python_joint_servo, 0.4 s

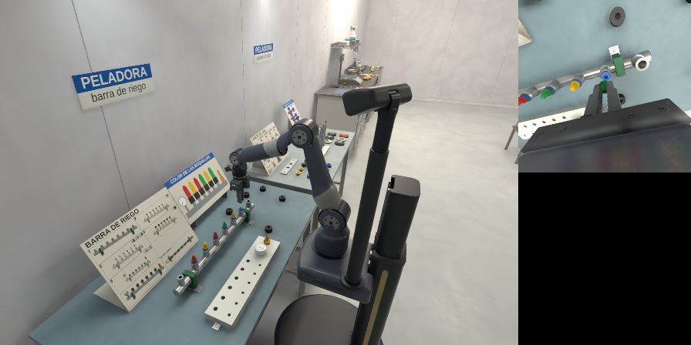R joints 2 30 84 1 66 -2, 513 -13 165, 0 1 -100, 0 -100 -1, 12. Torso joints 505. Base. Camera -69 985 925, 38 -80 -47, -90 -43 -1
arm.servo_j([0.035, 0.523, 1.459, 0.011, 1.156, -0.041])
arm.gripper.move(0.012)
torso.move(0.505)
base.move(0.000, 0.000, 0.000)

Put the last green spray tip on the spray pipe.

arm.servo_j([0.039, 0.546, 1.471, 0.007, 1.116, -0.043])
arm.gripper.move(0.008)
